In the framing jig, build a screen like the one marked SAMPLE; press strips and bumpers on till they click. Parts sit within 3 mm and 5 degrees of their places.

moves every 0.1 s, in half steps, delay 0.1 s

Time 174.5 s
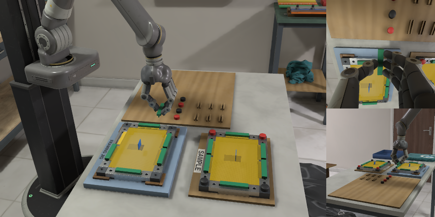C530 R485665544507600498597493479011t500482675i530516678m500516678r470516678e422531589

R396506441
R403514444
R412520449
R425526456
R438530465
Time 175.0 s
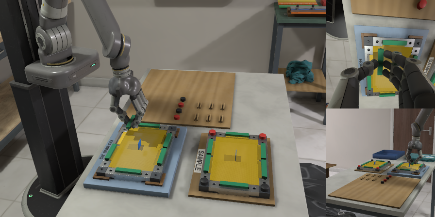C530 R459668529508600498597492479011t500482675i530516678m500516678r470516678e410528583

R455528473
R468524482
R484516492500500500500
R497512497
R500508500
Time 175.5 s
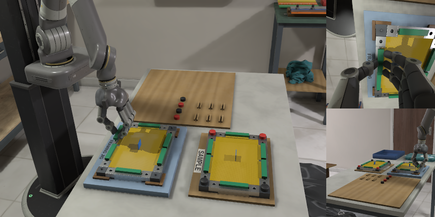C530 R449675523508600499597492479011t500482675i530516678m500516678r470516678e409529577

R500504500
R500502500
hold
hold
hold
hold
